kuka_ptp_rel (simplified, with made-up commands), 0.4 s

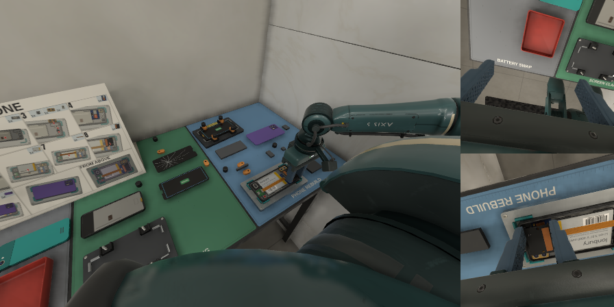R joints 59 98 -77 130 -98 74 34, 280 -395 43, -1 0 -100, 0 100 0, 33. L joints 106 72 -78 116 -72 112 -132, 356 326 273, 0 0 -100, 0 -100 0, 110. Torso joints 402. Base. Head -32 45. Camera 98 -43 481, 60 -37 -71, -53 -85 0

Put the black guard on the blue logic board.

R: PTP_REL {A1 -0.55, A2 0.04, A3 -0.60, A4 -0.85, A5 -0.44, A6 -1.06, A7 -0.75}
R: GRIP(29.0)
